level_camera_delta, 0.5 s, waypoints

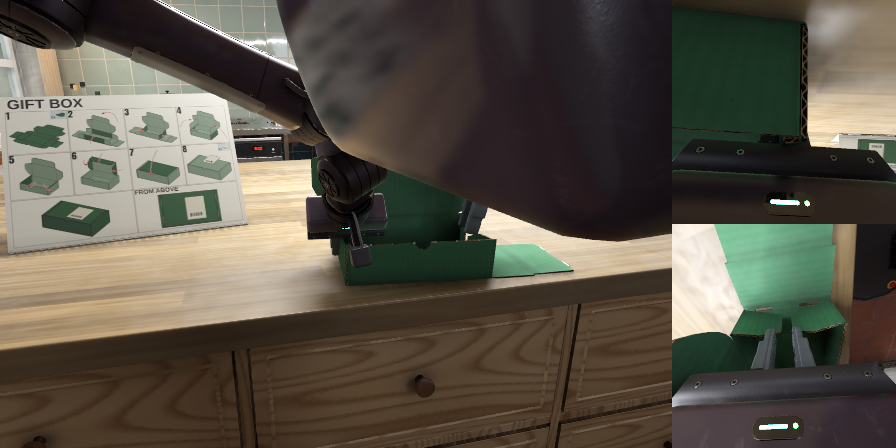R 205 203 645, -21 98 4, 2 5 -100, 20. L 5 243 658, -6 73 68, -100 0 -9, 9. Base. Camera 268, -1 30 95, 100 2 0

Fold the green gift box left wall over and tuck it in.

R534481501490550498516 L501509502503500500498 B500500500
